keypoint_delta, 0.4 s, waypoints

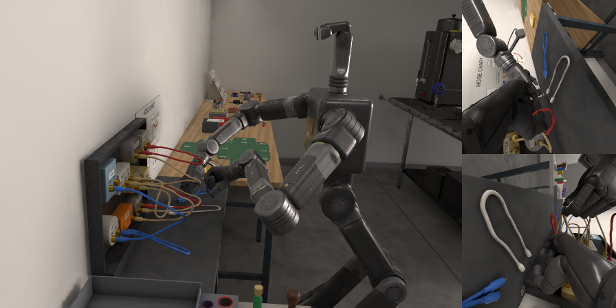R -164 629 1486, -67 71 -20, 29 1 -96, 10, tips 18 30 106, 17 65 108, 7 43 75, -10 40 66, -21 39 60. L -62 585 1394, -68 70 -21, 29 -1 -96, 10, tips 17 -29 106, 18 -65 108, 7 -44 74, -10 -40 66, -21 -39 60. Base. Camera 1513, 1 29 96, 100 -4 0

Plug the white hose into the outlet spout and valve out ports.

R478524504497497488500496489t500499500i500500500m500500500r500500500l500500500 L500502508498500504500500495t500500500i500500500m500500500r500501500l501500500 B500500500
